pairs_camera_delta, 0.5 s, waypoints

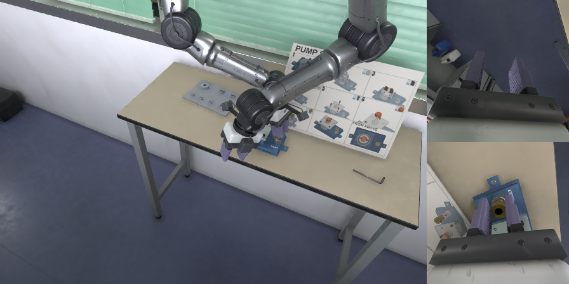R 229 -38 1022, 23 79 58, -63 57 -53, 24. L 56 33 860, -27 68 68, 93 0 37, 42. Base. Camera 798, 0 -69 -73

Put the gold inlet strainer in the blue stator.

R: position x=+0 y=+6 z=+7 grip=-24 | L: position x=+0 y=+0 z=+0
